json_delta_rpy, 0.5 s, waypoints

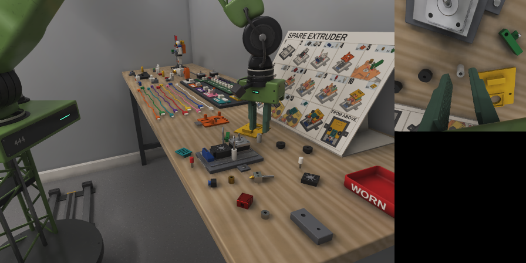R 862 32 35, 0 1 -100, -89 45 0, 27. Base. Camera 846 -644 317, -21 90 -38, 98 20 -7

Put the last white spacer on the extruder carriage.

{"arm": {"position": {"x": -0.9, "y": 0.3, "z": -19.1}, "rotation": {"roll": -0.3, "pitch": 0.1, "yaw": -1.9}}}
